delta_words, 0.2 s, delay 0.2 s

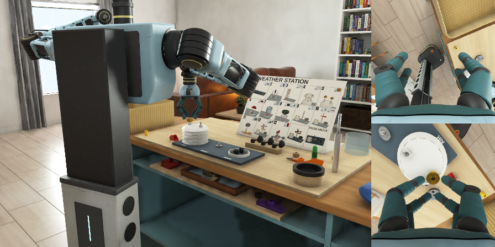R 14 301 1394, 0 100 0, -100 0 7, 30, tips 18 -23 130, 19 23 131, -19 11 127, -19 -11 127. L -355 105 1517, 0 100 0, 94 0 33, 94, tips 19 55 131, 19 -55 131, -19 -55 131, -19 55 131. Base. Camera 1292, 0 23 97, 100 2 0

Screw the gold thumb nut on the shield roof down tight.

R left 17 up 4 near 8 ccw 63 open 2t500499501i500501500m500512503r500488503 L right 0 open 1t500501500i500500499r500500500 B500500500
